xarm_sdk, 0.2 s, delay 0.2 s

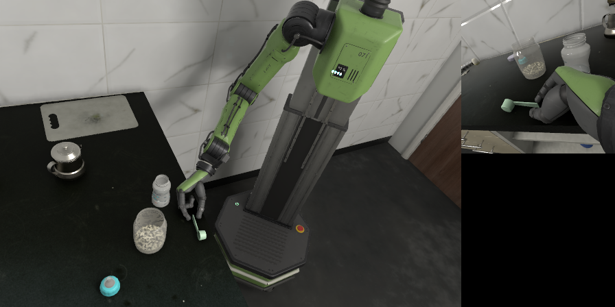R 499 -273 12, 63 47 -62, 60 -80 1, 7, tips 16 31 124, 15 62 125, 6 43 73, -10 40 66. Camera 1062 -133 854, -72 -10 -69, -31 93 19
arm.set_servo_cartesian([499.2, -273.2, 12.3, 179.5, -51.7, 37.3])
arm.set_gripper_position(61)
arm.move_thumb(16.2, 30.7, 124.3)
arm.move_index(15.4, 61.9, 125.3)
arm.move_middle(6.4, 43.3, 72.6)
arm.move_ring(-10.0, 40.5, 66.2)

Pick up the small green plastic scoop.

arm.set_servo_cartesian([501.2, -273.5, 13.6, 179.6, -51.6, 37.2])
arm.set_gripper_position(125)
arm.move_thumb(13.3, 24.9, 125.5)
arm.move_index(14.8, 64.8, 125.7)
arm.move_middle(6.4, 43.3, 74.4)
arm.move_ring(-10.0, 40.7, 66.1)
